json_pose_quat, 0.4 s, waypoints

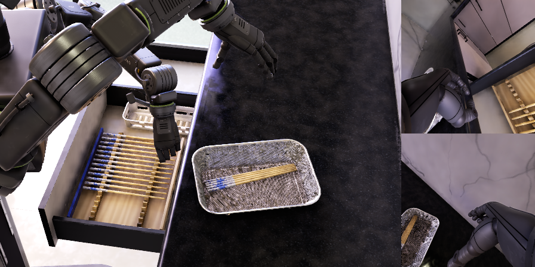R 508 -33 659, -1 0 -100, 98 -17 -1, 81, tips 13 -10 103, 18 89 104, 3 90 105, -11 90 102, -24 88 86. L 349 144 230, 7 10 -99, -4 99 10, 4, tips 14 -27 91, 15 -52 92, 5 -37 62, -8 -34 55, -18 -33 50. Base. Camera 371 -892 1362, 5 70 -71, 100 -6 1
{"right": {"position": [0.508, -0.033, 0.659], "rotation": [0.002, -0.766, -0.642, 0.003], "gripper": 0.081, "thumb": [0.013, -0.010, 0.103], "index": [0.018, 0.089, 0.104], "middle": [0.003, 0.090, 0.105], "ring": [-0.011, 0.090, 0.102], "little": [-0.024, 0.088, 0.086]}, "left": {"position": [0.349, 0.144, 0.230], "rotation": [0.036, -0.019, 0.998, 0.049], "gripper": 0.004, "thumb": [0.014, -0.027, 0.091], "index": [0.015, -0.052, 0.092], "middle": [0.005, -0.037, 0.062], "ring": [-0.008, -0.034, 0.055], "little": [-0.018, -0.033, 0.050]}, "base": [0.000, 0.000, 0.000]}

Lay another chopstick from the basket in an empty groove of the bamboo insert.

{"right": {"position": [0.509, -0.034, 0.659]}, "left": {"position": [0.503, 0.082, 0.268], "rotation": [0.070, -0.095, 0.991, 0.067], "gripper": 0.005, "index": [0.016, -0.051, 0.092], "middle": [0.006, -0.036, 0.062]}}
